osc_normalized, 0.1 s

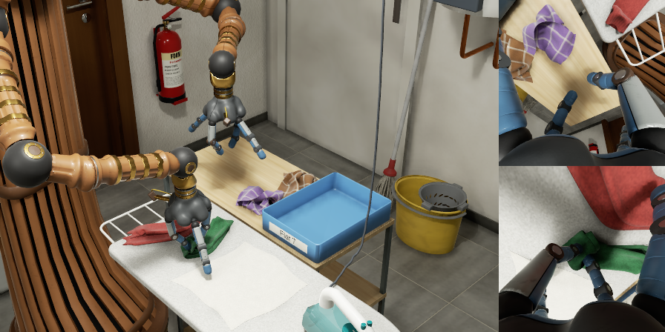R 579 -91 908, -1 7 -100, 61 79 5, 3, tips 0 -11 180, 133 0 167, 0 11 181, -133 0 167. L 495 241 1038, 0 0 -100, -15 -99 0, 34, tips 0 27 179, 146 0 157, 0 -27 179, -146 0 158. Base. Camera 1538 -1377 2124, -44 74 -52, 87 50 -2

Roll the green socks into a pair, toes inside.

[0.006, 0.008, 0.008, -0.064, 0.046, 0.027, 1.00, 0.000, 0.000, 0.000, -0.015, 0.000, 0.011, 0.000, 0.000, 0.000, 0.015, 0.000, 0.011, 0.000, 0.000, 0.000, 0.000, 0.000, 0.000, 0.65, 0.000, 0.000, 0.000, 0.000, 0.000, 0.000, 0.000, 0.000, 0.000, 0.000, 0.000, 0.000, 0.000, 0.000, 0.000]
